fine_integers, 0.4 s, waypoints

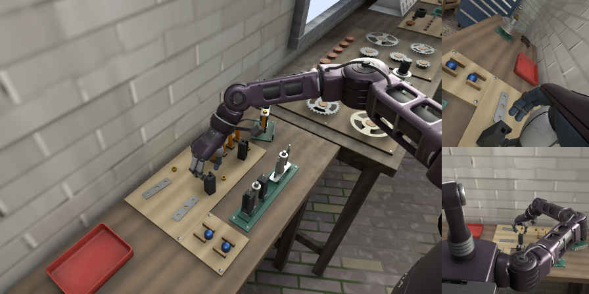R 556 -104 955, 0 0 -100, 24 97 0, 33, tips 13 17 105, 20 62 105, 6 62 105, -8 34 56, -18 33 50. Base. Camera 223 276 1536, 44 -56 -70, -79 -62 1
55575,-10442,95452,-3742,-31191,-70,3286,1259,1685,10479,1976,6217,10527,573,6246,10515,-790,3354,5558,-1761,3290,4997,0,0,0

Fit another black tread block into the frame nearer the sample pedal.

55446,-10467,93557,-3746,-31225,34,3288,1270,1662,10480,1972,6260,10524,571,6252,10512,-790,3355,5562,-1744,3292,5007,4,-6,0
